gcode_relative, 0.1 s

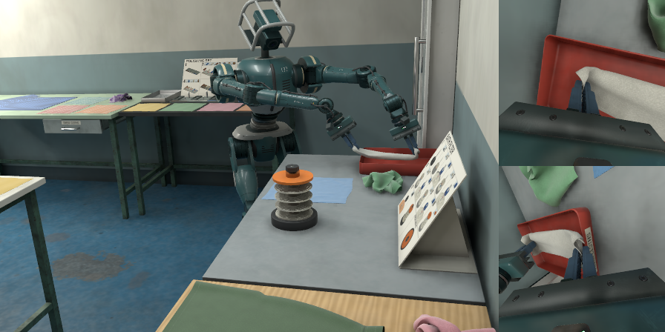R 571 200 91, 35 45 -82, -40 -72 -56, 6. L 689 402 78, 37 28 -89, -43 -79 -43, 4. Base. Camera 2468 -714 712, -92 23 -31, 26 96 -6

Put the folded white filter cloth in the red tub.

T1 G91 G1 X4.4 Y9.6 Z-4.4 A0.7 B-1.1 C0.0 S4.8
T2 G91 G1 X4.7 Y8.2 Z-6.5 A0.7 B-1.0 C0.1 S4.1
